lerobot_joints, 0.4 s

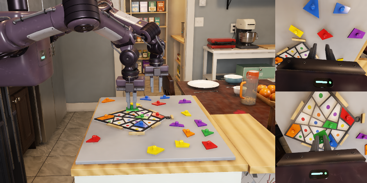R joints 108 19 -114 97 -63 15 -94, 478 -27 86, 1 11 -99, 99 -12 0, 13. L joints 111 19 -129 72 -65 28 55, 594 165 95, -1 0 -100, 100 4 -1, 27. Torso joints 757. Base. Camera 497 -1047 443, 1 96 -28, 100 -1 -2
{"right_j1.pos": 107.6, "right_j2.pos": 19.2, "right_j3.pos": -114.0, "right_j4.pos": 97.4, "right_j5.pos": -63.4, "right_j6.pos": 14.6, "right_j7.pos": -94.2, "right_grip.pos": 12, "left_j1.pos": 110.7, "left_j2.pos": 18.6, "left_j3.pos": -128.7, "left_j4.pos": 71.8, "left_j5.pos": -65.2, "left_j6.pos": 28.4, "left_j7.pos": 55.1, "left_grip.pos": 24, "t1.pos": 757.4, "forward.pos": 0.0, "left.pos": 0.0, "turn_left.pos": 0.0}

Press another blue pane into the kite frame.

{"right_j1.pos": 105.1, "right_j2.pos": -1.9, "right_j3.pos": -116.0, "right_j4.pos": 75.5, "right_j5.pos": -61.1, "right_j6.pos": 23.3, "right_j7.pos": -110.3, "right_grip.pos": 0, "left_j1.pos": 105.9, "left_j2.pos": 20.8, "left_j3.pos": -131.0, "left_j4.pos": 56.6, "left_j5.pos": -67.7, "left_j6.pos": 31.3, "left_j7.pos": 12.7, "left_grip.pos": 24, "t1.pos": 757.0, "forward.pos": -0.2, "left.pos": -0.1, "turn_left.pos": 0.0}
